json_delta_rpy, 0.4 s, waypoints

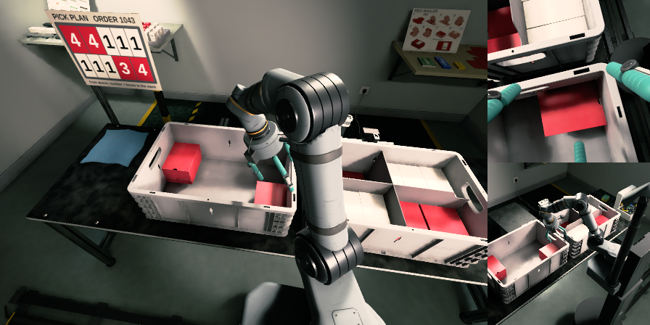R 483 137 292, 1 -43 -90, -86 -46 21, 128. Base. Head 10 49. Camera 17 183 872, 65 11 -75, 17 -98 0

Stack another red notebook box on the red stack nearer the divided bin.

{"arm": {"position": {"x": 0.1, "y": -0.4, "z": 0.1}, "rotation": {"roll": 0.1, "pitch": 0.0, "yaw": 0.0}}, "base": {"forward": 3.2, "left": -112.8, "turn_left": 0.0}}
